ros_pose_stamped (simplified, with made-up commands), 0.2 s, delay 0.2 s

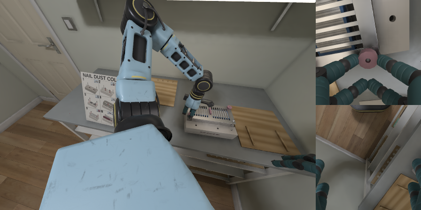R 411 -21 275, 0 0 -100, 0 100 0, 112, tips 19 -66 131, 19 66 131, -19 66 131, -19 -66 131. L 344 368 102, -7 6 -100, -64 -77 0, 19, tips 18 17 130, 19 -19 131, -19 -7 127, -19 6 127. Base. Head 72 49. Camera 77 76 578, 20 63 -75, 95 -30 0
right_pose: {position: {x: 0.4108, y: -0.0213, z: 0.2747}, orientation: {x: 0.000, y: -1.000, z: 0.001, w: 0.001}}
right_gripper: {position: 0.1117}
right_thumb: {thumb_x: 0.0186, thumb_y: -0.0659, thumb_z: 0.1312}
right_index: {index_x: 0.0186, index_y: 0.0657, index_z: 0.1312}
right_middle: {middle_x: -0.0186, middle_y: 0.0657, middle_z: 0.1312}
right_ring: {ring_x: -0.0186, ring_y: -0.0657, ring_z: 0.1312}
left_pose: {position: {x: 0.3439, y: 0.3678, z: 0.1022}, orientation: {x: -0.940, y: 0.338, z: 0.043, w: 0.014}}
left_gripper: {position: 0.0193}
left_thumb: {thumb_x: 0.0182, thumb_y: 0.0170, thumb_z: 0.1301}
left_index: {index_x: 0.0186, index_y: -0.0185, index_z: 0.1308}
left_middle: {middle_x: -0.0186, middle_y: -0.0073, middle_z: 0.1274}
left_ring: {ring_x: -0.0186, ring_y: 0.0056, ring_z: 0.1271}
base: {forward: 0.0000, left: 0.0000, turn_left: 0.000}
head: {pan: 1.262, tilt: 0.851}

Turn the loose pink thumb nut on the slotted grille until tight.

right_pose: {position: {x: 0.4106, y: -0.0212, z: 0.2746}, orientation: {x: 0.000, y: -1.000, z: 0.001, w: 0.001}}
left_pose: {position: {x: 0.3533, y: 0.3735, z: 0.1025}, orientation: {x: -0.787, y: 0.615, z: 0.034, w: 0.026}}
left_gripper: {position: 0.0043}
left_thumb: {thumb_x: 0.0183, thumb_y: 0.0124, thumb_z: 0.1288}
left_index: {index_x: 0.0186, index_y: -0.0083, index_z: 0.1274}
left_middle: {middle_x: -0.0186, middle_y: -0.0093, middle_z: 0.1281}
left_ring: {ring_x: -0.0186, ring_y: 0.0073, ring_z: 0.1278}
base: {forward: 0.0001, left: 0.0000, turn_left: 0.000}
